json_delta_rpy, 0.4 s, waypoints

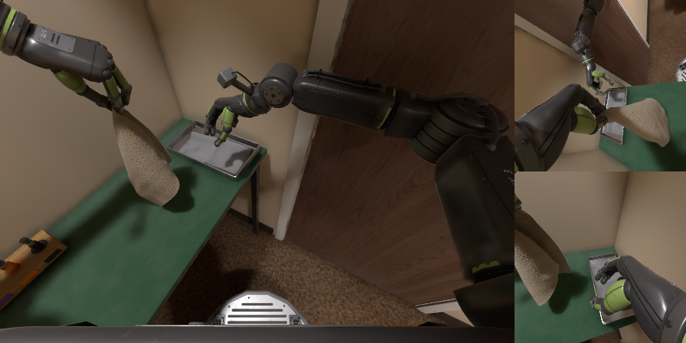R 503 114 186, -29 47 -84, 86 50 -1, 32, tips 15 23 124, 23 70 125, 6 70 125, -10 40 66, -21 39 60. L 444 275 318, 23 3 -97, -20 98 -2, 0, tips 15 -41 124, 25 -50 126, 6 -51 125, -10 -43 56, -22 -42 51. Base. Head 0 52. Camera 98 2 554, 61 0 -79, 0 -100 0

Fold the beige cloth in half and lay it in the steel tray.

{"right": {"position": {"x": 7.0, "y": 0.5, "z": -16.6}, "rotation": {"roll": 4.0, "pitch": 0.9, "yaw": 7.4}, "thumb": {"thumb_x": 0.2, "thumb_y": 0.1, "thumb_z": 0.0}, "index": {"index_x": 0.8, "index_y": 0.4, "index_z": 0.8}, "middle": {"middle_x": 0.0, "middle_y": 0.1, "middle_z": 0.0}, "ring": {"ring_x": -0.1, "ring_y": 0.0, "ring_z": 0.0}, "little": {"little_x": 0.2, "little_y": -0.2, "little_z": -0.4}}, "left": {"position": {"x": -22.9, "y": -15.8, "z": 0.6}, "rotation": {"roll": 0.8, "pitch": -3.8, "yaw": -10.9}, "thumb": {"thumb_x": 1.5, "thumb_y": -11.2, "thumb_z": -4.7}, "index": {"index_x": -2.6, "index_y": 7.3, "index_z": -2.8}, "middle": {"middle_x": -1.0, "middle_y": 5.6, "middle_z": -3.0}, "ring": {"ring_x": -0.1, "ring_y": -0.1, "ring_z": -0.1}, "little": {"little_x": 0.4, "little_y": 0.0, "little_z": 0.0}}, "head": {"pan": -0.1, "tilt": -0.1}}
